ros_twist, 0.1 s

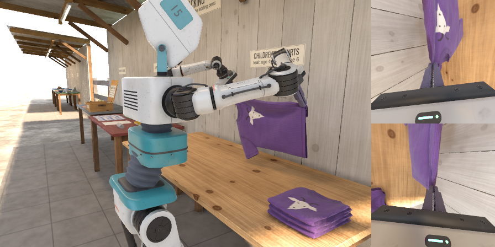R 680 -215 393, 64 0 -77, 77 0 64, 4. L 680 230 392, 64 0 -77, -77 -1 -64, 4. Base. Camera -371 -959 506, 49 85 -18, 87 -50 0

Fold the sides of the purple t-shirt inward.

right_twist: {linear: {x: -0.077, y: -0.006, z: -0.061}, angular: {x: -0.07, y: 0.12, z: 0.00}}
right_gripper: {position: 0.003}
left_twist: {linear: {x: -0.083, y: 0.002, z: -0.058}, angular: {x: 0.06, y: 0.13, z: -0.01}}
left_gripper: {position: 0.002}
cmd_vel: {linear: {x: 0.000, y: 0.000}, angular: {z: 0.00}}
